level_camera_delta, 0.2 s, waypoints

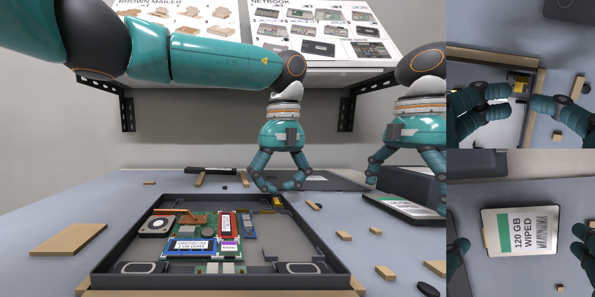R 362 124 284, 0 100 0, 0 0 -100, 114, tips 0 -66 145, 12 65 147, -12 65 147. L 115 132 296, 0 100 0, 100 0 9, 17, tips 0 18 129, 12 -17 131, -12 -16 130. Base. Head 0 8. Camera 978, 0 14 99, 100 0 0

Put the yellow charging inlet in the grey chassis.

R500500500500500500499t500500500i500500500m500500500 L496498500500500503510t500508500i500492500m500492500 B500500500
